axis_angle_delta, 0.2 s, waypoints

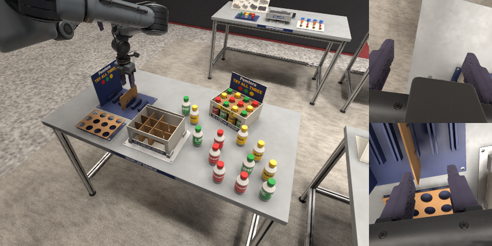R 364 -50 167, -1 -1 -100, 28 -96 1, 44. L 576 392 285, 7 0 -100, 32 -95 2, 94. Base. Camera -197 -935 826, 55 48 -68, 66 -75 1

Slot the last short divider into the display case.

right position: 1.2 3.2 -2.8; rotation: 0.66 -0.75 0.00 0.5
left position: 0.0 0.0 0.0
base: 0.0 0.0 0.0
